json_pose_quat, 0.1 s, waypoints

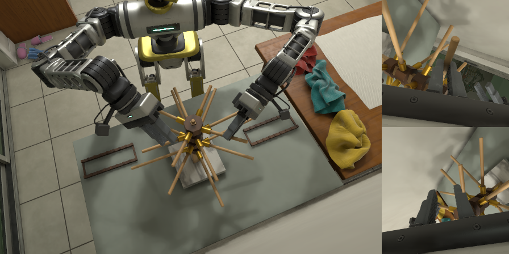R 573 -16 438, 48 52 -71, -24 -69 -68, 30. L 554 148 362, 57 -67 -48, 28 -39 88, 9. Base. Camera 810 37 1005, -42 2 -91, 12 99 -4
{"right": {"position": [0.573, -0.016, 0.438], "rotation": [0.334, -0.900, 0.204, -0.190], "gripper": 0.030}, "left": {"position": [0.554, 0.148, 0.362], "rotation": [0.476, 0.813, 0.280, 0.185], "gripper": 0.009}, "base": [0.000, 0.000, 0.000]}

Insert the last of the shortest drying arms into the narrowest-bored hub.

{"right": {"position": [0.572, -0.017, 0.438], "rotation": [0.333, -0.902, 0.199, -0.192]}, "left": {"position": [0.549, 0.140, 0.361], "gripper": 0.000}, "base": [0.001, 0.000, 0.000]}
